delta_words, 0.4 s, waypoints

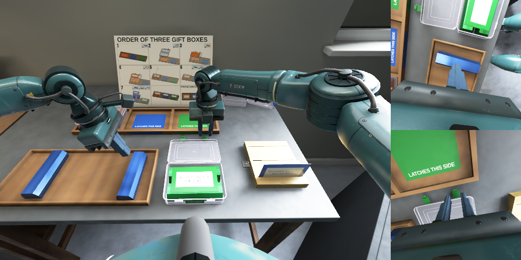R 36 439 459, 0 100 -1, 100 0 2, 24. L -191 364 306, 27 96 2, 2 2 -100, 0. Base. Head 0 43. Camera 476, 0 68 73, 100 0 0

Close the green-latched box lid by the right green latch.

R down 25 away 2 tipaway 1 L right 0 B500500500
